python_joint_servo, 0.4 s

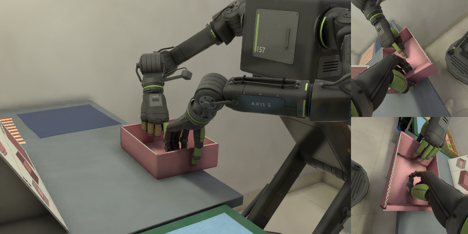R joints 45 38 -55 108 63 -74 -10, 424 -93 19, -6 -12 -99, 40 91 -13, 0, tips 33 78 95, 29 110 121, 5 41 64, -10 37 58, -22 37 55. L joints 66 40 -79 96 97 -59 -45, 439 75 35, 0 0 -100, 5 100 0, 34, tips 15 -23 124, 21 -72 125, 4 -73 125, -13 -70 122, -27 -71 110. Torso joints 372. Base. Camera 981 828 438, -53 -79 -31, -84 54 3
right.servo_j([0.777, 0.656, -0.958, 1.891, 1.105, -1.291, -0.182])
right.gripper.move(0.000)
right.move_thumb(0.033, 0.078, 0.095)
right.move_index(0.029, 0.110, 0.121)
right.move_middle(0.005, 0.041, 0.064)
right.move_ring(-0.010, 0.037, 0.058)
right.move_little(-0.022, 0.037, 0.055)
left.servo_j([1.150, 0.696, -1.372, 1.680, 1.689, -1.037, -0.791])
left.gripper.move(0.034)
left.move_thumb(0.015, -0.023, 0.124)
left.move_index(0.021, -0.072, 0.125)
left.move_middle(0.004, -0.073, 0.125)
left.move_ring(-0.013, -0.070, 0.122)
left.move_little(-0.027, -0.071, 0.110)
torso.move(0.372)
base.move(0.000, 0.000, 0.000)

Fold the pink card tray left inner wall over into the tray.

right.servo_j([0.783, 0.643, -0.978, 1.877, 1.089, -1.316, -0.176])
right.move_index(0.029, 0.106, 0.122)
right.move_middle(0.005, 0.040, 0.065)
right.move_ring(-0.010, 0.038, 0.058)
right.move_little(-0.022, 0.038, 0.055)
left.servo_j([1.124, 0.705, -1.360, 1.665, 1.712, -1.021, -0.834])
left.gripper.move(0.014)
left.move_thumb(0.016, -0.033, 0.122)
left.move_index(0.021, -0.065, 0.124)
left.move_middle(0.004, -0.070, 0.124)
left.move_ring(-0.013, -0.068, 0.121)
left.move_little(-0.027, -0.070, 0.110)
